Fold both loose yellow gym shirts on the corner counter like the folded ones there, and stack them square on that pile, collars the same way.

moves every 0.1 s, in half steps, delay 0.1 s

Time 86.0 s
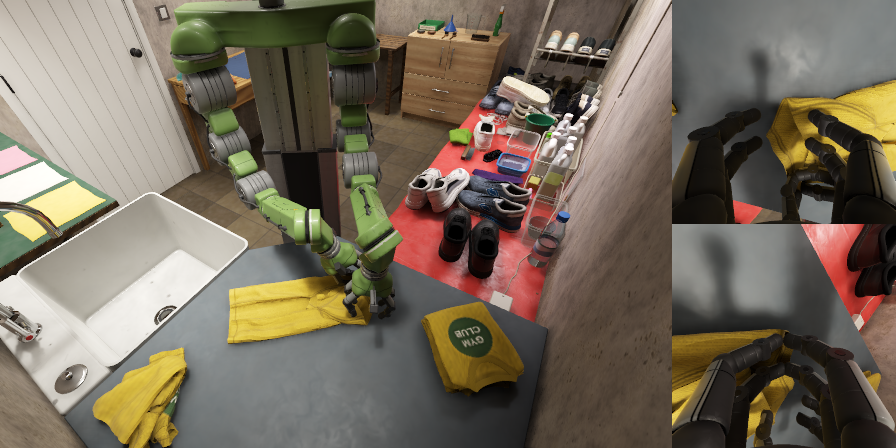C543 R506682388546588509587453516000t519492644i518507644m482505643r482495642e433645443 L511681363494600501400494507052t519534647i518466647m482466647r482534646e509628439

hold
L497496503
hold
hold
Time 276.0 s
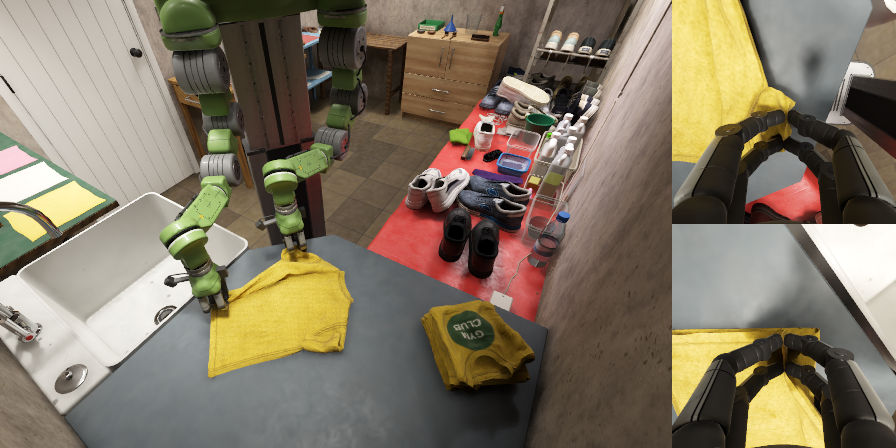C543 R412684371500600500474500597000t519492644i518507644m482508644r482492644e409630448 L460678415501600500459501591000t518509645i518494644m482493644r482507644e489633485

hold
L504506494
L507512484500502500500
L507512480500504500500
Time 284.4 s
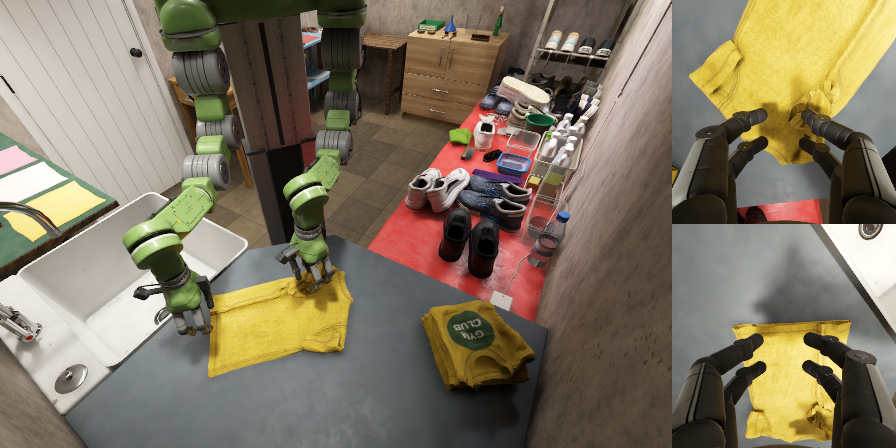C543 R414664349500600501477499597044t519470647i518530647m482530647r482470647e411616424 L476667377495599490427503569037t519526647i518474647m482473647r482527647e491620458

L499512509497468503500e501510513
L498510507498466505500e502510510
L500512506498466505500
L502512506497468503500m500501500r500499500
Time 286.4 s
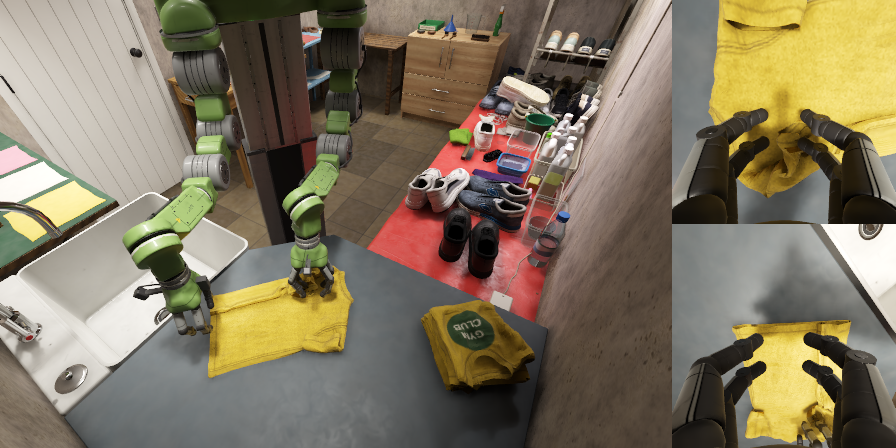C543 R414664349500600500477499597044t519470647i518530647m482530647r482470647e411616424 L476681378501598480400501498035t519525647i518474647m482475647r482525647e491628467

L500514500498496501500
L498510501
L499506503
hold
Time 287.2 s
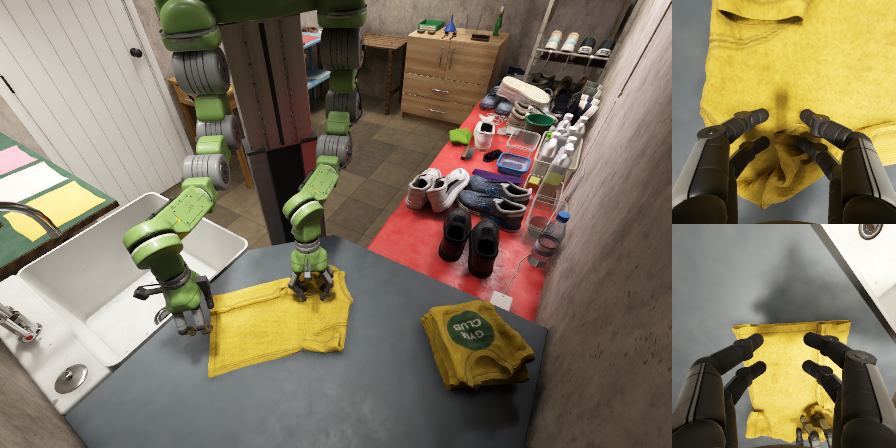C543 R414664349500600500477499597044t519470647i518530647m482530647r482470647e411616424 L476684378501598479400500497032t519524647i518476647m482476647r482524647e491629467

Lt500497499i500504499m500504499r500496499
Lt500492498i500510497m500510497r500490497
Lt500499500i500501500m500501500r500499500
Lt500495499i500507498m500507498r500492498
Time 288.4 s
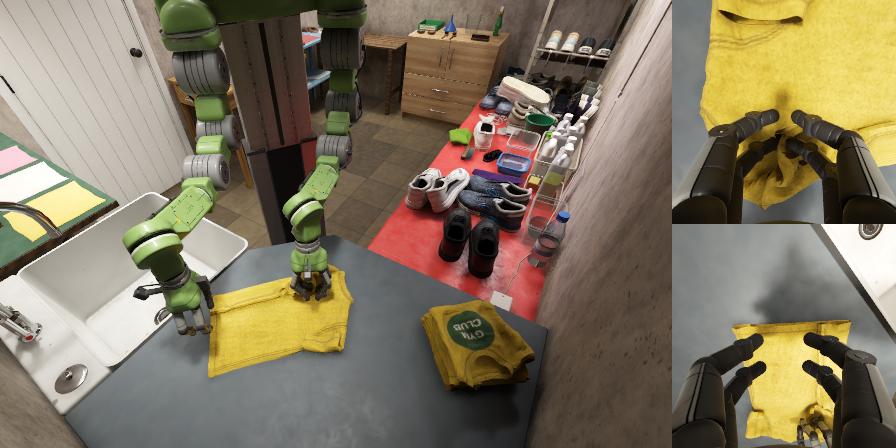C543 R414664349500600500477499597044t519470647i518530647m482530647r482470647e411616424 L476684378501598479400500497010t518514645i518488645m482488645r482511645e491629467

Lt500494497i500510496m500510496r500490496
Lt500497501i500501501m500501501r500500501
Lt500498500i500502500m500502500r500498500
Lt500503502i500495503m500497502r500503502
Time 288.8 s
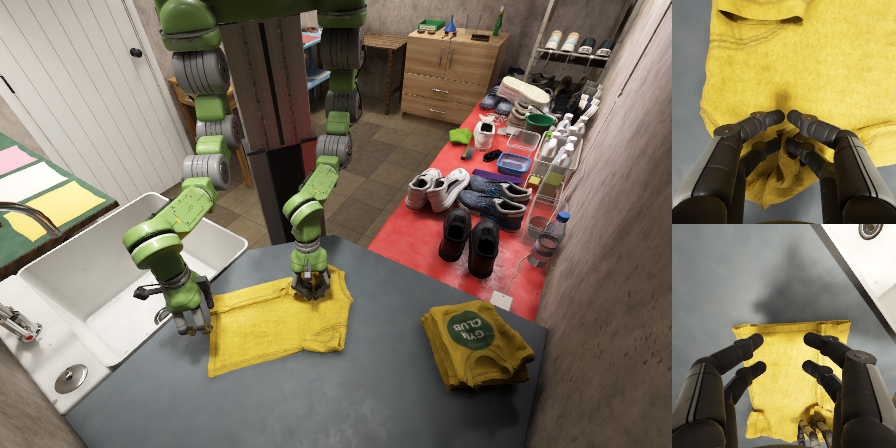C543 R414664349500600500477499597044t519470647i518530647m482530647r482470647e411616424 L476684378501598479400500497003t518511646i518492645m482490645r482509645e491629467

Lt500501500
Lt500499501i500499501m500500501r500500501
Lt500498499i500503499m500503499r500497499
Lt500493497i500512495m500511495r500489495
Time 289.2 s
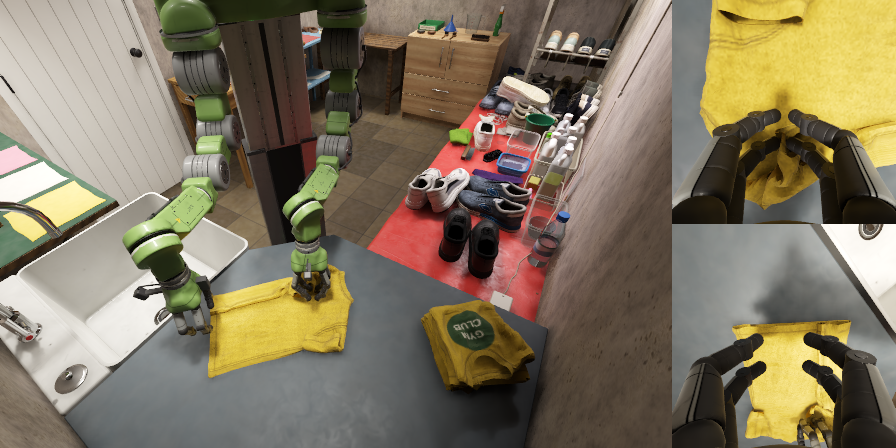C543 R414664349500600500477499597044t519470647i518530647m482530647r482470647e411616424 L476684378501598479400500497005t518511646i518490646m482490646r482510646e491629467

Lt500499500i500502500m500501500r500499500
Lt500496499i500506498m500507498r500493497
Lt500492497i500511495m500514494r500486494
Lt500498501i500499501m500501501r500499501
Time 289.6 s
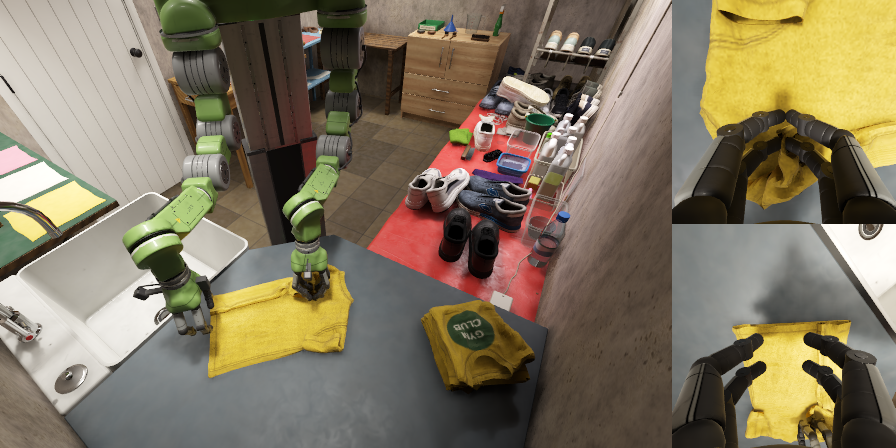C543 R414664349500600500477499597044t519470647i518530647m482530647r482470647e411616424 L476684378501598479400500497000t518508645i518495645m482492645r482508646e491629467

Li500501502m500498501r500502501
Lt500498501m500498501
Lt500496500i500504500
Lt500495500i500506500
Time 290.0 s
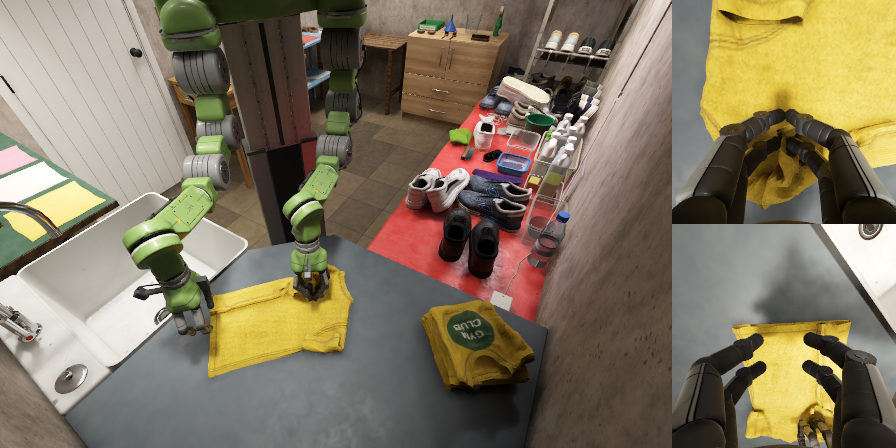C543 R414664349500600500477499597044t519470647i518530647m482530647r482470647e411616424 L476684378501598479400500497000t518508647i518494647m482490647r482510647e491629467

Lt500494499
Lt500496498i500505498m500503499r500498499
Lt500489495i500516492m500513495r500487495
Lt500480489i500528483m500526487r500474487
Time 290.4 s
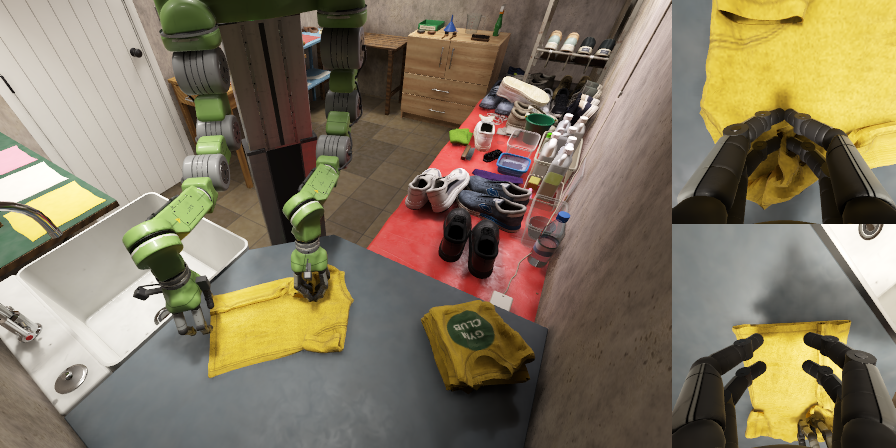C543 R414664349500600500477499597044t519470647i518530647m482530647r482470647e411616424 L476684378501598479400500497000t518506648i518494648m482491646r482509646e491629467

Lt500472482i500539471m500535476r500464476
Lt500471481i500540470m500537475r500463475
L503494501
L504486499500502500500m500537475
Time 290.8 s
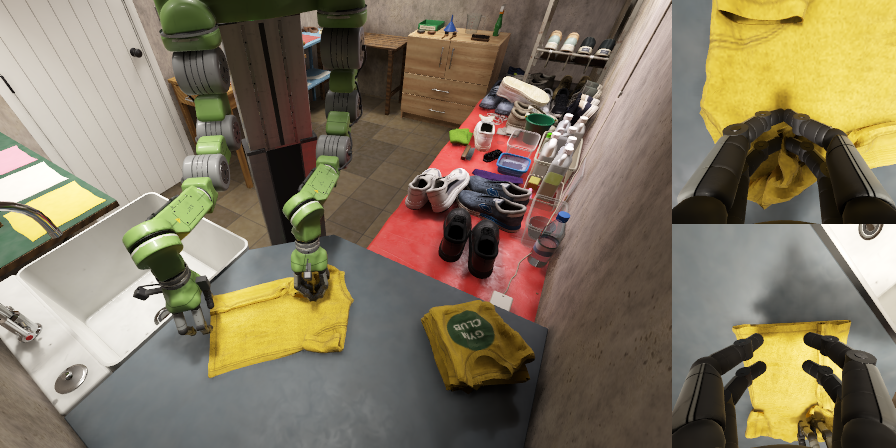C543 R414664349500600500477499597044t519470647i518530647m482530647r482470647e411616424 L476684378501598479400500497000t518504647i518495648m482493646r482508646e491629467

L504482494
L506484493500502500500
L506488493500504500500
L505490492
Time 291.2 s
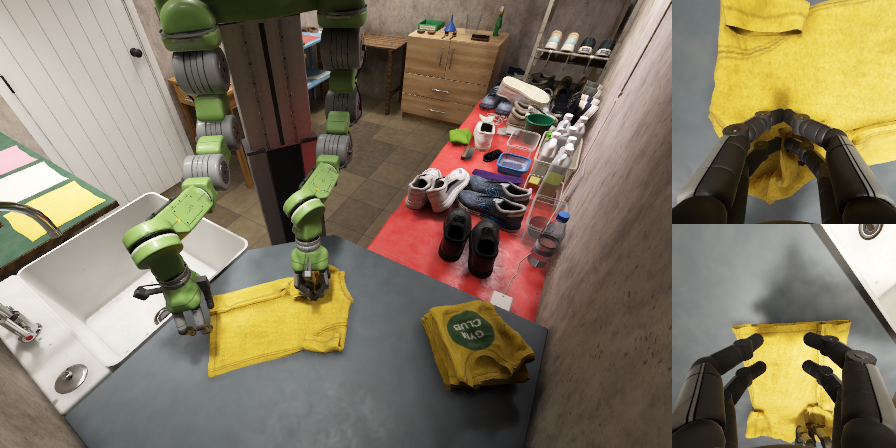C543 R414664349500600500477499597044t519470647i518530647m482530647r482470647e411616424 L477681376501598479400500499000t518504647i518495648m482493646r482508646e491627465

L507492491500504500500
L507494491500504500500
L509496490500504500500
L509496486500504500500
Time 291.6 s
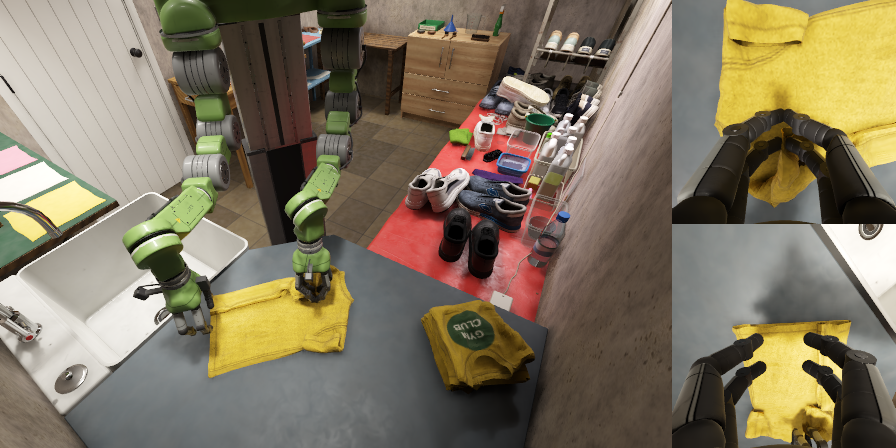C543 R414664349500600500477499597044t519470647i518530647m482530647r482470647e411616424 L478680374500598479400500501000t518504647i518495648m482493646r482508646e491626463

L509496486500504500500
L509496486500506500500
L509498486
L511496483498504501500
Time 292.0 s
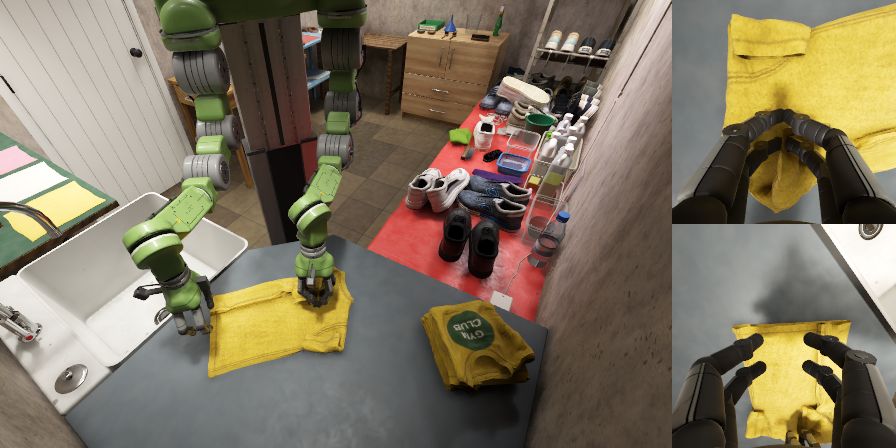C543 R414664349500600500477499597044t519470647i518530647m482530647r482470647e411616424 L480679370499598480400500505000t518504647i518495648m482493646r482508646e492624459

L508498488
hold
hold
hold
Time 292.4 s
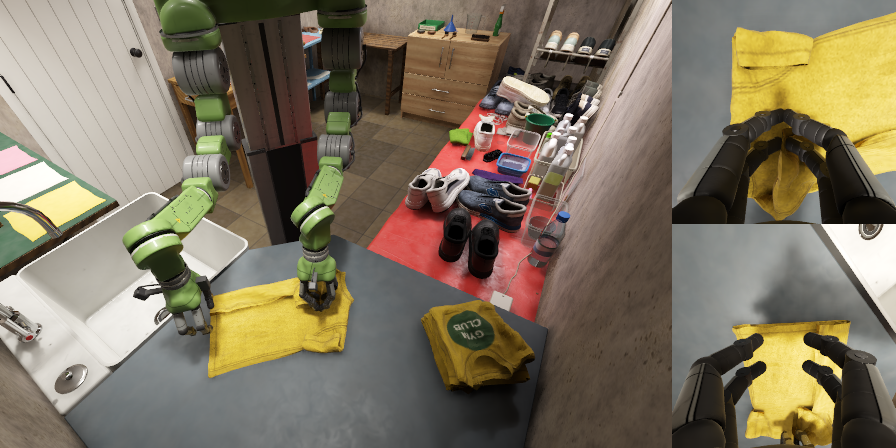C543 R414664349500600500477499597044t519470647i518530647m482530647r482470647e411616424 L481679368499598479400500506000t518504647i518495648m482493646r482508646e492623457

hold
L502496495500504500500
L504492488500506500500
L506492487500506500500
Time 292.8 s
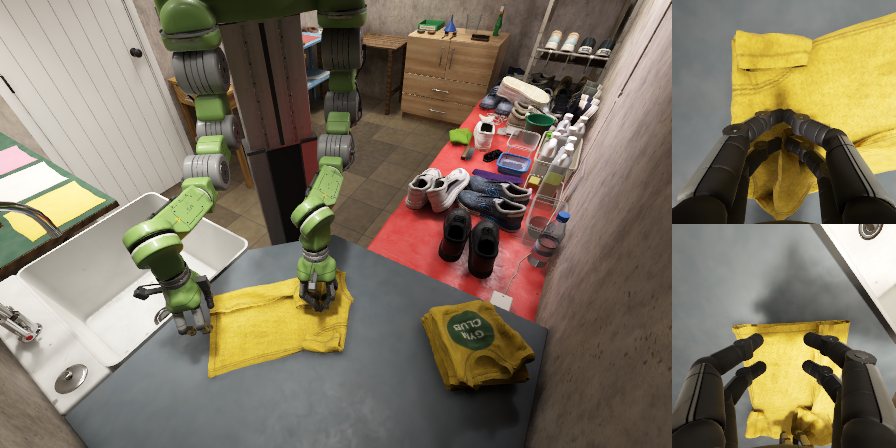C543 R414664349500600500477499597044t519470647i518530647m482530647r482470647e411616424 L481679366499598479400500509000t518504647i518495648m482493646r482508646e493622456

L506496489500506500500
L504496488500506500500
L503498490500506500500
L503500492498506501500
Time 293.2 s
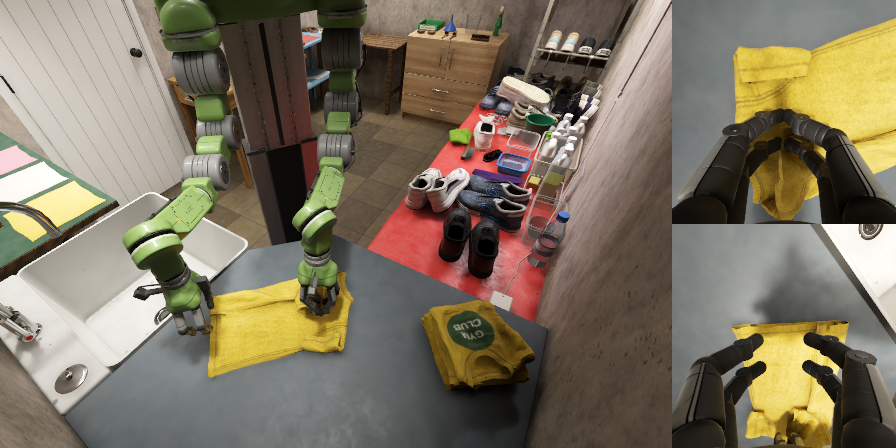C543 R414664349500600500477499597044t519470647i518530647m482530647r482470647e411616424 L482678363498598480401500513000t518504647i518495648m482493646r482508646e493621453

L503502490498506501500
L501504491500506500500
L500508494500506500500
L498512494498506501500
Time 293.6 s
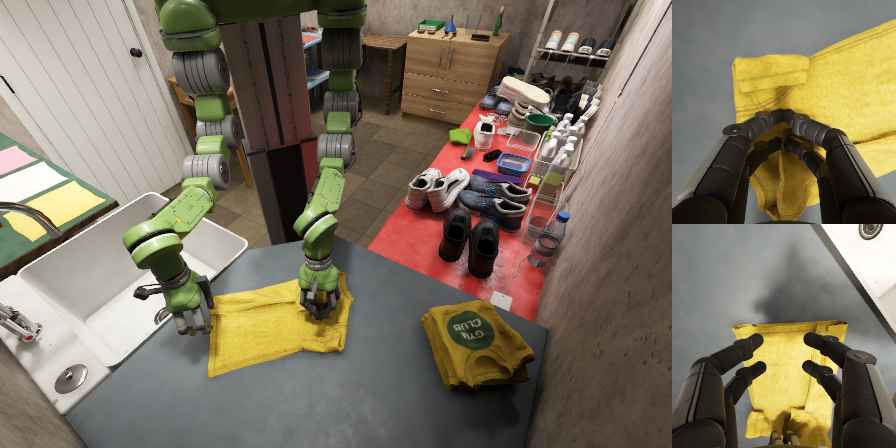C543 R414664349500600500477499597044t519470647i518530647m482530647r482470647e411616424 L482679361497598480401500517000t518504647i518495648m482493646r482508646e493620451

L498512494498506501500
L499506496500504500500
hold
hold
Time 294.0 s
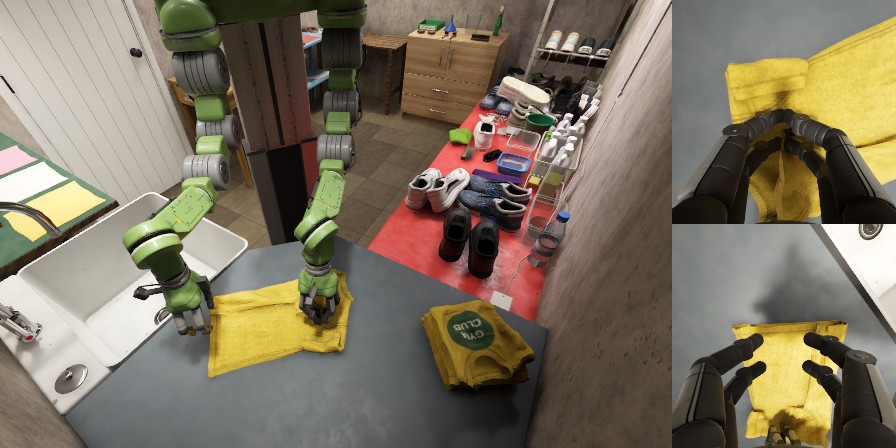C543 R414664349500600500477499597044t519470647i518530647m482530647r482470647e411616424 L481682359496598480402500521000t518504647i518495648m482493646r482508646e493619449

hold
L501496504
R501498508 L501488504
R501498514 L500478506
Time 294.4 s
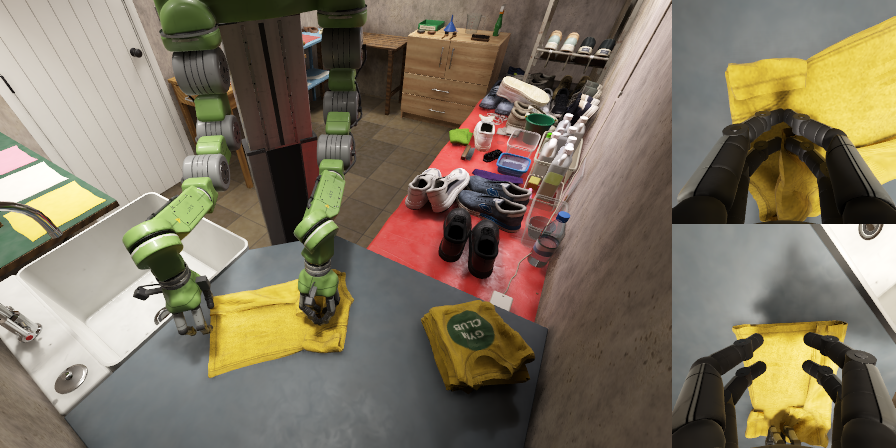C543 R414664349500600500477499597044t519470647i518530647m482530647r482470647e411616425 L481681360496598480402500521000t518504647i518495648m482493646r482508646e493619449

R501498519 L499470509
R499496520 L500468511500498500500
R499496520 L499466513
R502498521 L496466519502498499500
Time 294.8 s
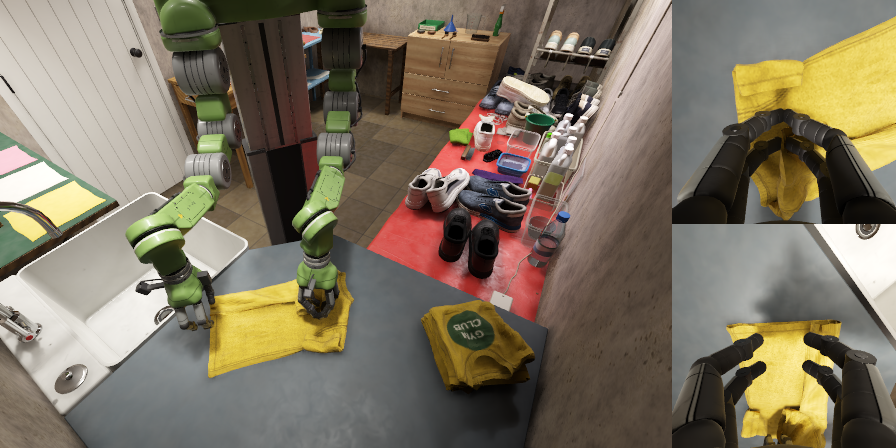C543 R414664352500600500477500597044t519470647i518530647m482530647r482470647e411617427 L481675361496598480402500520000t518504647i518495648m482493646r482508646e493618450

R502498523 L497464525504496499500
R501500525 L495462530504494499500e498500511
R499498526 L492464535504494499500e498504516
R499498526 L493466542504494500500
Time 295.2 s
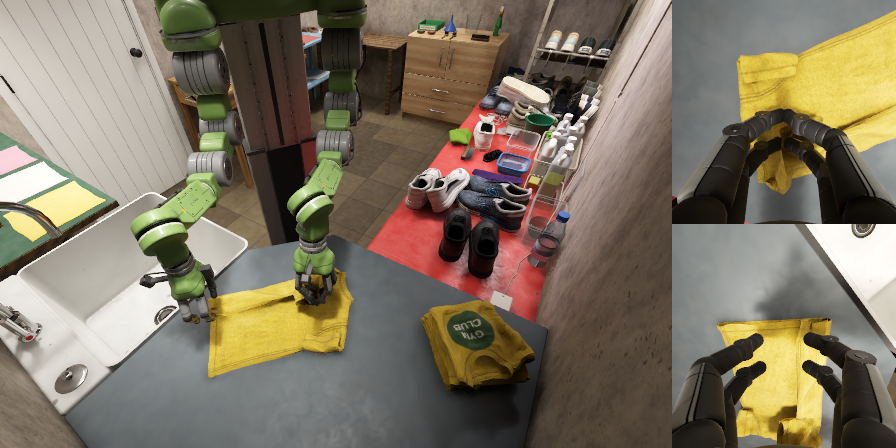C543 R414664357500600500477500597044t519470647i518530647m482530647r482470647e410618432 L480668366498598481401501516000t518504647i518495648m482493646r482508646e492618453

R500498528 L491468549504492500500
R501498530 L489472556506490500500
R500496528 L489476560508490499500
R500498528 L488480563508490499500
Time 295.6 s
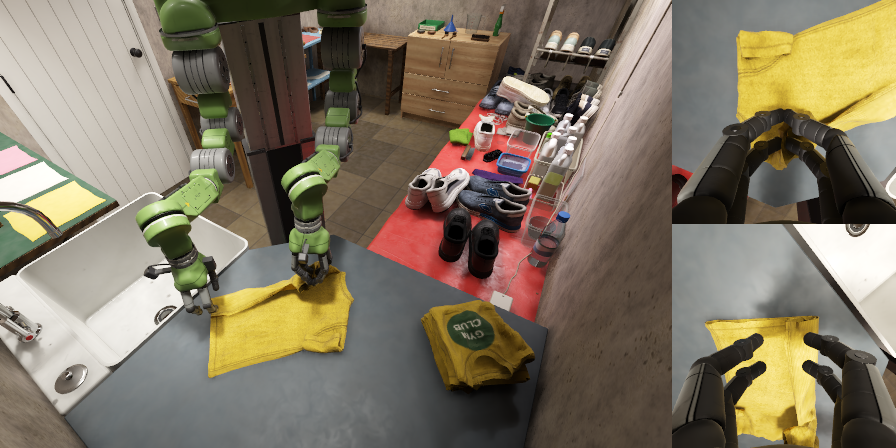C543 R413664363500600500477500597044t519470647i518530647m482530647r482470647e410619438 L477661378499599485400500509000t518504647i518495648m482493646r482508646e491618461

R501500530 L487486567506488500500
R501498530 L486492570507488502500
R501498530 L487500572509488501500
R500498528 L487506572508488499500
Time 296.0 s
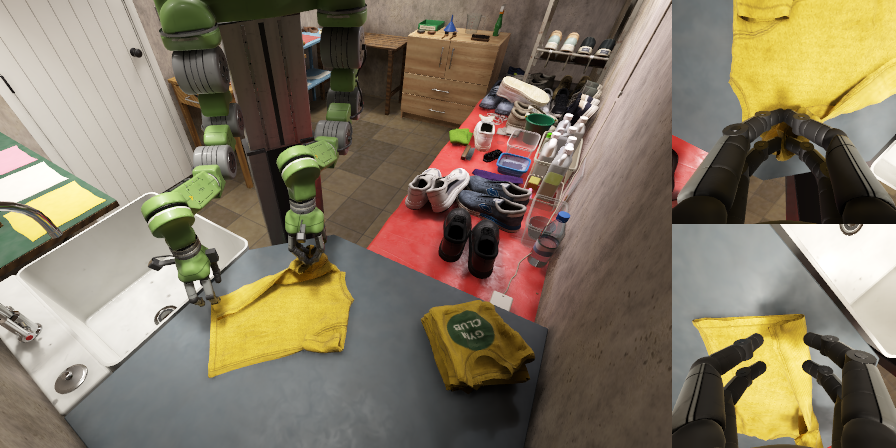C543 R413664368500600500477500597044t519470647i518530647m482530647r482470647e410620442 L474659391500599488400500502000t518504647i518495648m482493646r482508646e491619469

R500498528 L486512568509488501500
R501500530 L489516565509488501500
R500500528 L490522562509488501500
R500498528 L490526557506490500500
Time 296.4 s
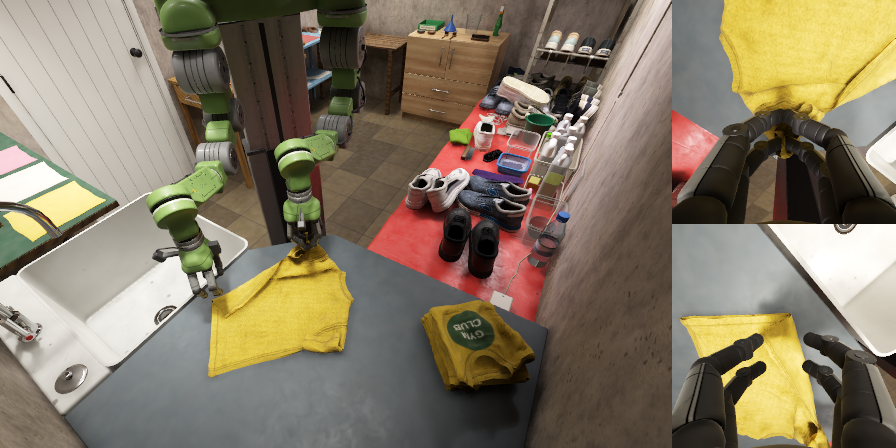C543 R413664374500600500477500597044t519470647i518530647m482530647r482470647e410621449 L471662407501600495400500491000t518504647i518495648m482493646r482508646e492620482

R500498528 L490530551506492500500
R499498526 L491532544504492500500
R499500526 L494534539504492500500
R501500523e500504511 L495534532504494500500e506498526
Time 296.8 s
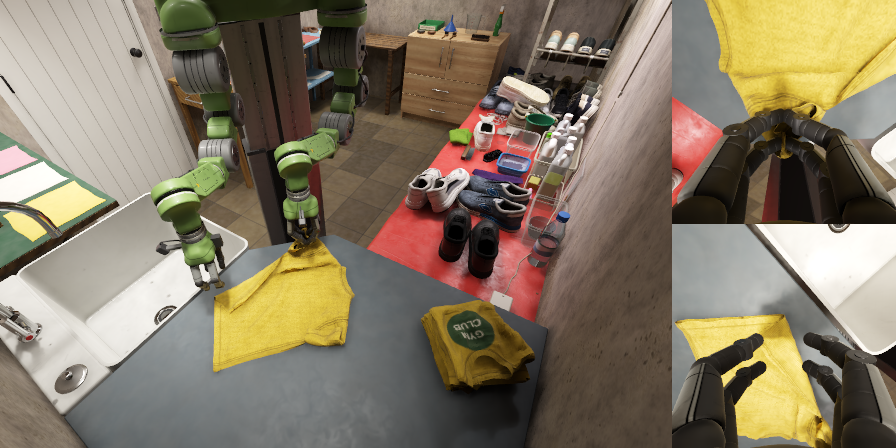C543 R413664379500600500477500597044t519470647i518530647m482530647r482470647e410621453 L469668415501600497401501486000t518504647i518495648m482493646r482508646e493621488

R501498523 L495534526503496501500
R500498522 L497534520
R500500522 L498534516501498502500
R500498517 L498530511
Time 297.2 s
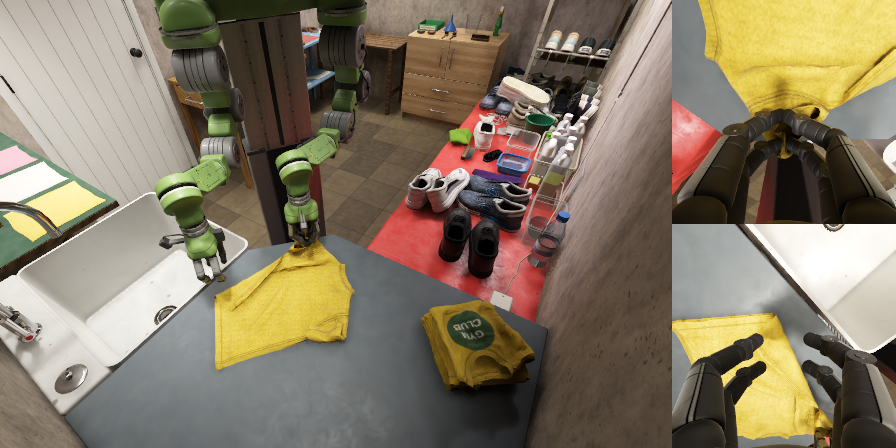C543 R413664384500600500477500597044t519470647i518530647m482530647r482470647e409622457 L468676420501600499401501483000t518504647i518495648m482493646r482508646e494623492

R500498517 L501526508
R501498514 L501522504
L501512502
R500500504 L501504502
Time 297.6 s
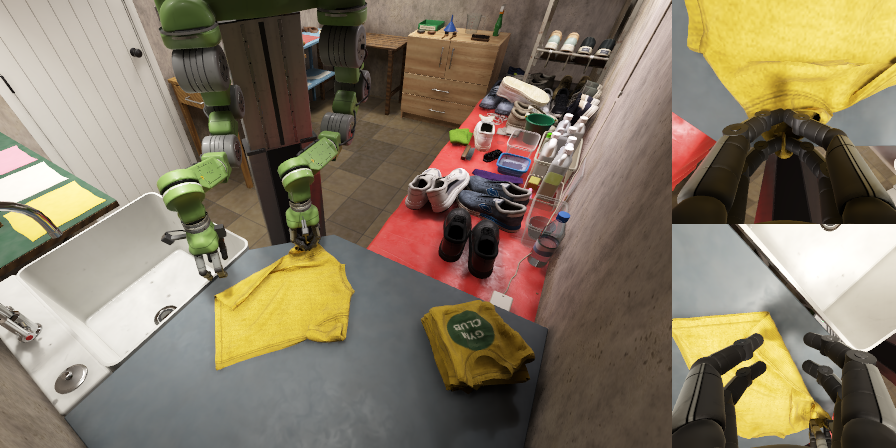C543 R413664386500600500477500597044t519470647i518530647m482530647r482470647e409622460 L468682421500600500402500483000t518504647i518495648m482493646r482508646e494625494

hold
hold
hold
hold
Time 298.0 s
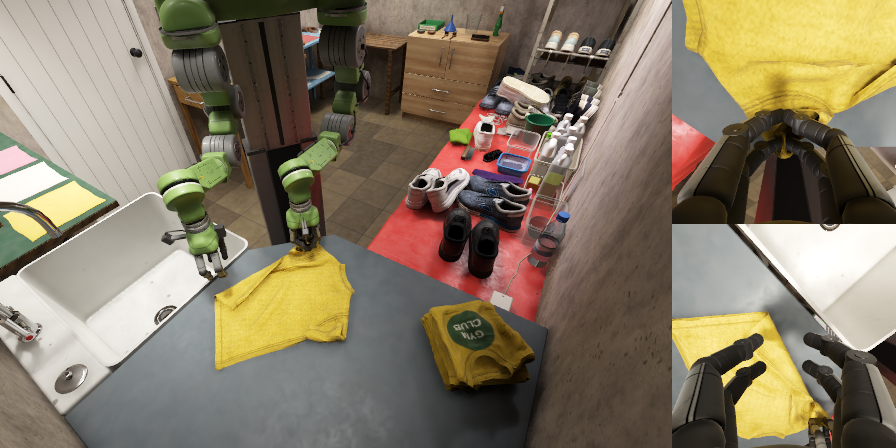C543 R413664387500600500477499597044t519470647i518530647m482530647r482470647e409622461 L468682421500600499402500483000t518504647i518495648m482493646r482508646e494625494

R512510491500488500500t500501500i500499500m500499500r500501500 Le499510496
R522520481500478500500
R525524477500474500500t500505499i500494499m500493499r500506499
R524520478497474499500t500502500i500498500m500498500r500502500
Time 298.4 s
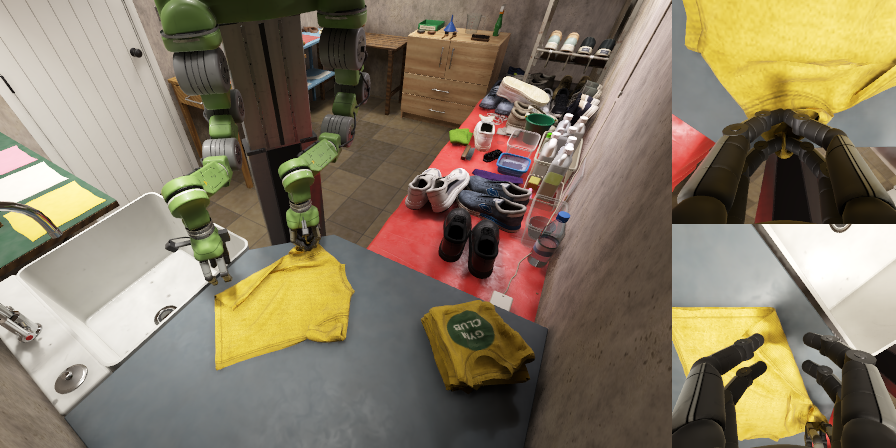C543 R416667384499600501467499594042t519471647i518529646m482529647r482471647e410624458 L468682421500600499402500483000t518504647i518495648m482493646r482508646e494627494

R521522481497472499500t500503499i500496499m500496499r500504499
R519522484500472500500t500500501i500501500m500499500r500500501 L500498504
R518522486500474500500t500501500i500500501m500501500
R516520487497474499500i500500501m500500501r500501500
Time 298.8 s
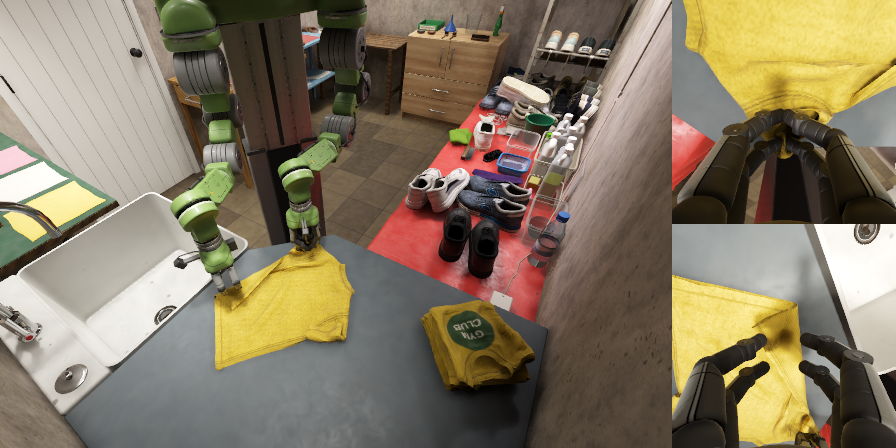C543 R420673379499600501448499586036t519474647i518526646m482525646r482474647e411626454 L468682421500600499402500483000t518504647i518495648m482493646r482508646e494626494

R515520488497474499500r500501500
R511520489500474500500t500501500i500498500m500499500r500502500
R508518493500474500500t500504499i500495498m500495498r500506498
R507518495498474501500t500501500i500499500m500499500r500501500
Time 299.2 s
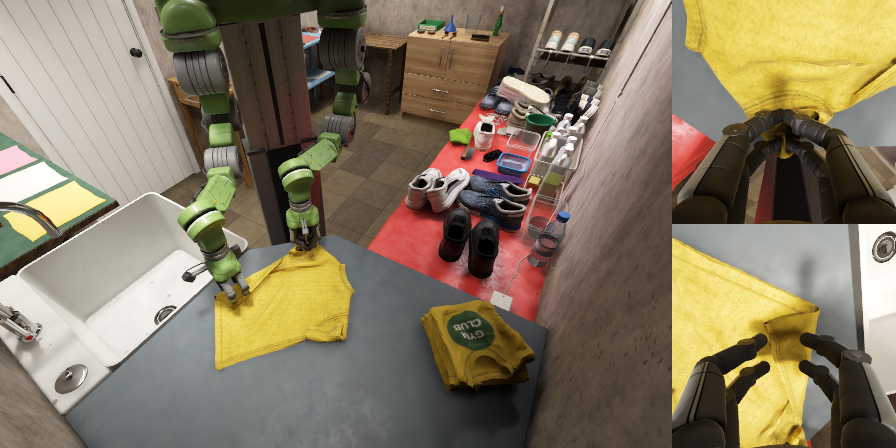C543 R423678376500600501430499572033t519476646i518524646m482524646r482476646e412627451 L468682421500600499402500483000t518504647i518495648m482493646r482508646e494626494

R506518498498482501500
R504516500499490498500
R503516501499494498500
R502516499500494500500
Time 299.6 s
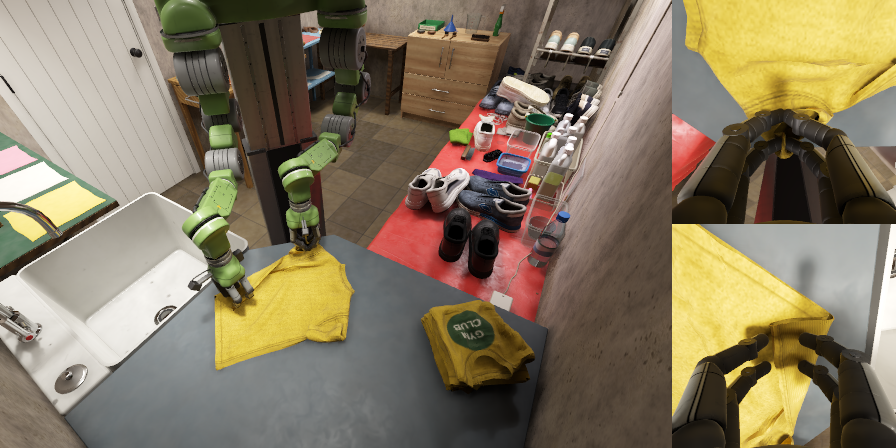C543 R424682375500600500423500564033t519476646i518525647m482524647r482476647e412629451 L468682421500600499402500483000t518504647i518495648m482493646r482508646e494626494

R502516499500494500500
R501514502498494501500
R500508504
Rt500502500i500498500m500498500r500501500
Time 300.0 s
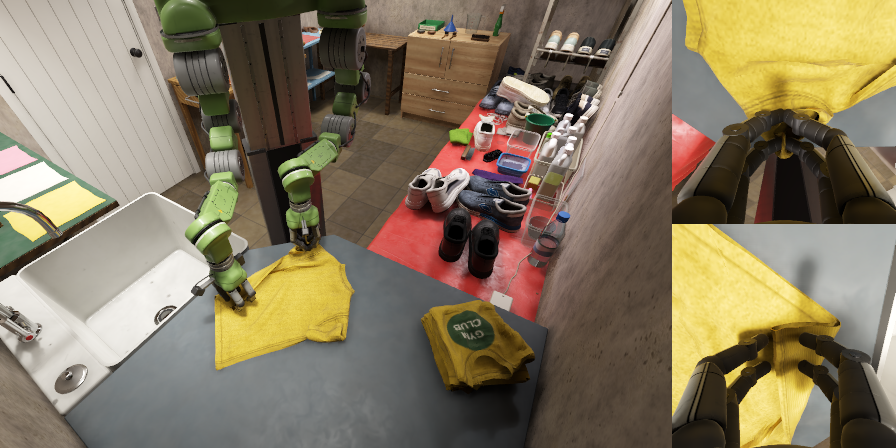C543 R424685375500600500421500561033t519476646i518525647m482524647r482476647e412630451 L468682421500600499402500483000t518504647i518495648m482493646r482508646e494626494

R498498505t500503499i500495498m500494498r500506498
R495498504t500502500i500498500m500497500r500503500
Rt500502499i500496499m500496499r500504499
R498498505t500508497i500488496m500488496r500512496
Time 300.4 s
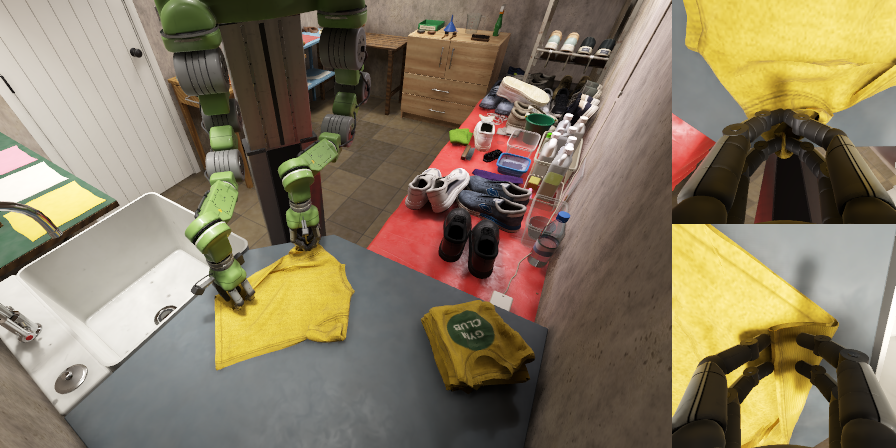C543 R423685376500600500421500561027t519478646i518521646m482520646r482480646e412630452 L468682421500600499402500483000t518504647i518495648m482493646r482508646e494626494

R498498505t500517494i500475490m500476490r500524490
R498498505t500523490i500469484m500469484r500531484
R498500505t500518492i500476488m500476487r500524487
R497500503t500513495i500483492m500480490r500520490
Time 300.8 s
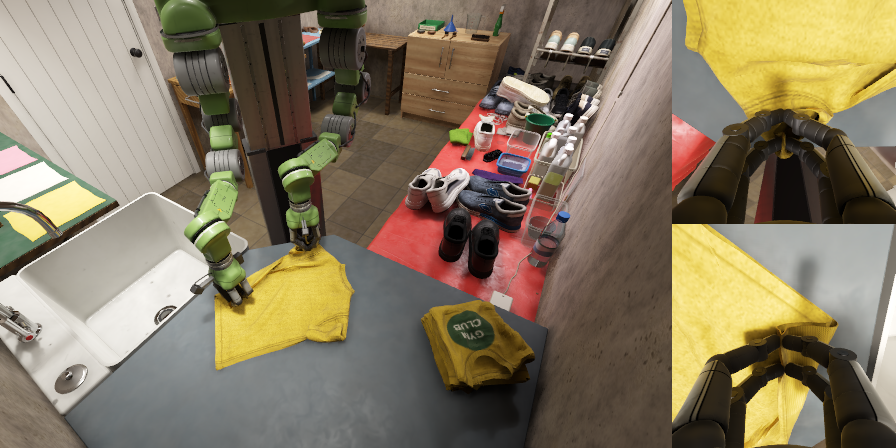C543 R423685376500600500421500561000t519491642i518506640m482508641r482492641e412630452 L468682421500600499402500483000t518504647i518495648m482493646r482508646e494626494

R497498503t500511496i500484494m500481492r500519492
R498498505t500513494i500482491m500479490r500521490
R496498506t500514494
Rt500516492i500480489m500476487r500523487
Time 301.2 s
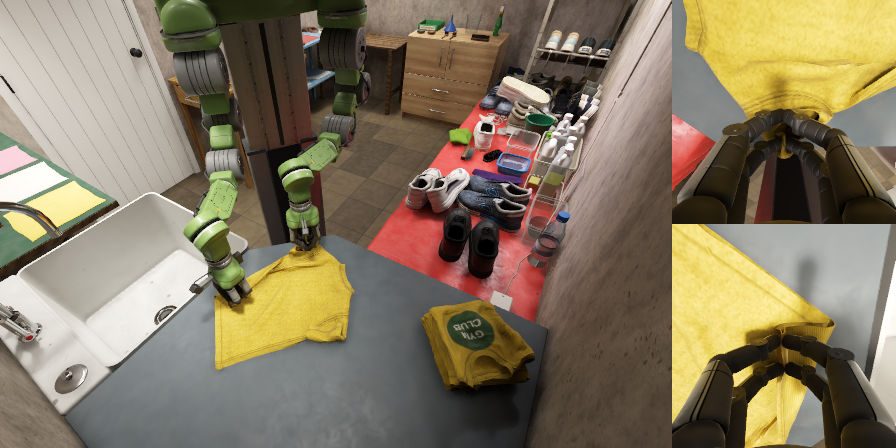C543 R422685377500600500421500561000t519490643i518505642m482508643r482492643e411630453 L468682421500600499402500483000t518504647i518495648m482493646r482508646e494626494

R497498503t500517492i500479488r500524486
R498498505t500519490i500476486m500473484r500527484
R498500505t500520489i500473484m500471482r500530482
R497500503t500521489i500472483m500470482
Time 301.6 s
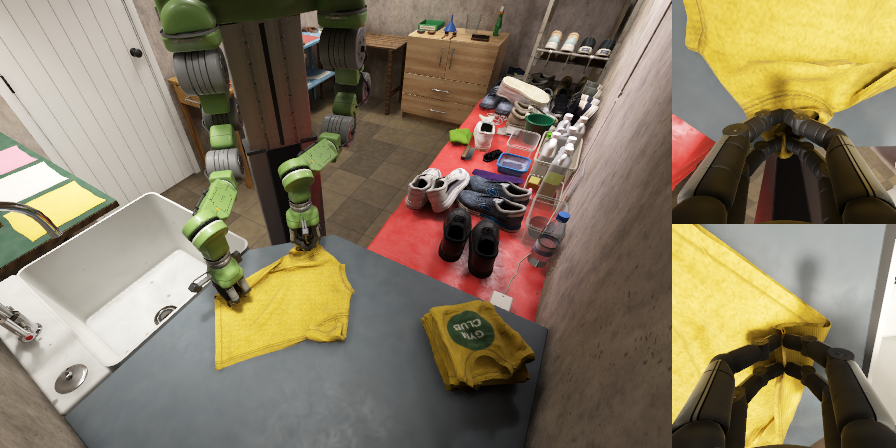C543 R422685377500600500421500561000t519491644i518506642m482507643r482492643e411630453 L468682421500600499402500483000t518504647i518495648m482493646r482508646e494626494

Rm500470481r500530481
Rt500521488m500469481r500531481
Rt500521488
Ri500471482
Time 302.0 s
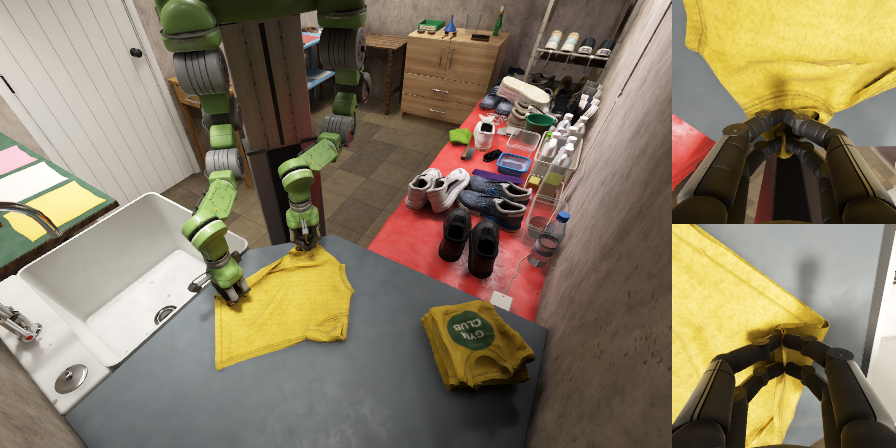C543 R421685377500600500421500561000t519491644i518506643m482508644r482492644e411630453 L468682421500600499402500483000t518504647i518495648m482493646r482508646e494626494

Rt500522488m500468480r500531480
hold
Rr500532480
Rt500522487i500471481
